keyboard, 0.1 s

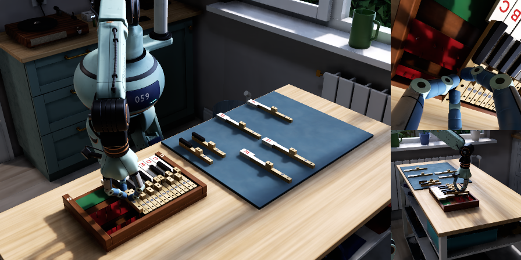R -189 754 928, 2 99 13, 77 -9 63, 10, tips 0 -3 144, 16 7 146, -17 8 146. Base. Camera 837, -1 52 85, 100 1 0

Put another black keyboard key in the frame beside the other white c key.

> f3 x10
